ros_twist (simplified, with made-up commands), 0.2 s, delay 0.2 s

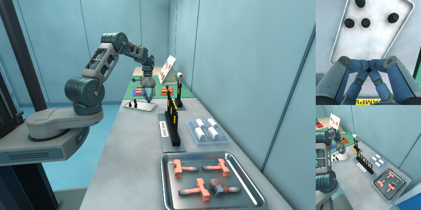R 501 392 59, 1 0 -100, 74 67 0, 6, tips 0 -11 157, 13 0 157, 0 14 157, -12 0 157. Base. Camera 446 -592 435, 11 91 -40, 99 -12 0

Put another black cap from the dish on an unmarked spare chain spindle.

twist: {linear: {x: 0.040, y: -0.157, z: 0.180}, angular: {x: 0.00, y: 0.00, z: 0.00}}
gripper: {position: 0.000}
thumb: {thumb_x: 0.000, thumb_y: 0.000, thumb_z: 0.000}
index: {index_x: 0.000, index_y: 0.000, index_z: 0.000}
middle: {middle_x: 0.000, middle_y: 0.000, middle_z: 0.000}
ring: {ring_x: 0.000, ring_y: 0.000, ring_z: 0.000}
cmd_vel: {linear: {x: 0.000, y: 0.000}, angular: {z: 0.00}}
